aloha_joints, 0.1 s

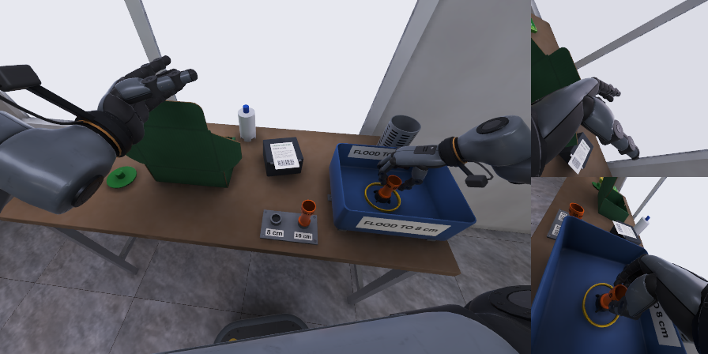R joints 28 118 -67 110 -20 34 93, 429 -399 110, -1 0 -100, 70 72 -1, 28, tips 16 23 123, 25 67 124, 6 68 124, -14 43 56. L joints 14 56 6 144 -143 51 -37, 492 91 407, 51 -85 14, -84 -47 26, 96, tips 17 13 122, 29 -106 123, 6 -107 125, -18 -107 121. Torso joints 583. Base. Camera 124 -8 572, 62 -8 -78, -13 -99 0
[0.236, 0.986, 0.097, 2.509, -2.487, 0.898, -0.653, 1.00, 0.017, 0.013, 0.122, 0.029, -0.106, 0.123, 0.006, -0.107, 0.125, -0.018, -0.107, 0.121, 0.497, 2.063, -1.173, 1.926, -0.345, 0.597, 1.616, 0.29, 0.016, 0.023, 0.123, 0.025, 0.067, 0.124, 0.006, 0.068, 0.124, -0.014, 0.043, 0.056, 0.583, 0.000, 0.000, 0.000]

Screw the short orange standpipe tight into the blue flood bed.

[0.240, 0.985, 0.094, 2.508, -2.488, 0.900, -0.653, 1.00, 0.017, 0.013, 0.122, 0.029, -0.106, 0.124, 0.006, -0.107, 0.125, -0.018, -0.107, 0.121, 0.495, 2.063, -1.177, 1.929, -0.338, 0.585, 1.616, 0.13, 0.018, 0.040, 0.120, 0.024, 0.059, 0.122, 0.006, 0.059, 0.122, -0.013, 0.043, 0.056, 0.583, 0.000, 0.000, 0.000]
